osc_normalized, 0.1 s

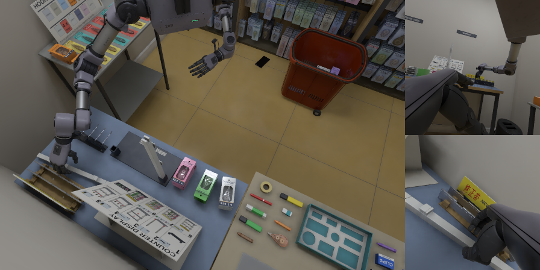R 496 -647 45, 6 -5 -100, 79 -61 8, 35, tips 15 22 124, 23 72 126, 5 72 125, -13 72 121, -33 72 109. L 81 39 53, -16 -87 -46, -76 41 -50, 96, tips 15 12 123, 26 -105 124, 5 -106 125, -16 -106 122, -40 -102 103. Base. Camera 1053 -193 1072, -46 13 -88, 29 96 -1

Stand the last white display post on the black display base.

[-0.001, -0.001, -0.045, -0.005, -0.003, -0.004, 0.26, 0.000, 0.000, 0.000, 0.000, 0.000, 0.000, 0.000, 0.000, 0.000, 0.000, 0.000, 0.000, 0.000, 0.000, 0.000, 0.000, 0.000, 0.000, 0.000, 0.000, 0.000, -1.00, 0.000, 0.000, 0.000, 0.000, 0.000, 0.000, 0.000, 0.000, 0.000, 0.000, 0.000, 0.000, 0.000, 0.000, 0.000, 0.000, 0.000, 0.000]
